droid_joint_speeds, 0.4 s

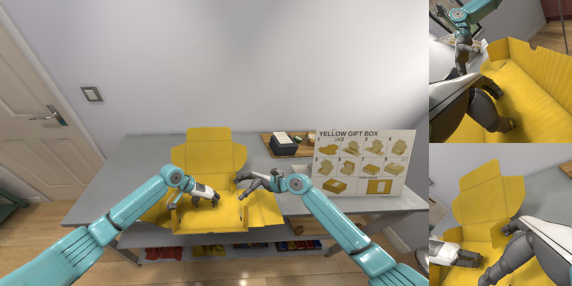R joints 17 32 -22 99 69 -55 48, 459 -121 85, -17 87 -46, 93 -2 -37, 96, tips 15 -12 123, 21 106 124, 4 106 125. L joints 39 17 -50 85 62 -69 -45, 431 19 17, 1 0 -100, -6 100 0, 56, tips 16 -11 124, 21 -82 125, 4 -82 125. Torso joints 385. Base. Camera 127 -5 603, 77 -4 -63, -5 -100 0

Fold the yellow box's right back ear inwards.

[-0.09, -0.17, -0.14, 0.09, -0.62, 0.27, 0.20, 0.00, 0.000, 0.000, 0.000, 0.000, 0.000, 0.000, 0.000, 0.000, 0.000, 0.00, -0.01, 0.00, 0.00, 0.00, 0.00, 0.00, 0.42, 0.000, 0.000, 0.000, 0.000, 0.000, 0.000, 0.000, 0.000, 0.000, 0.000, 0.000, 0.000, 0.000]
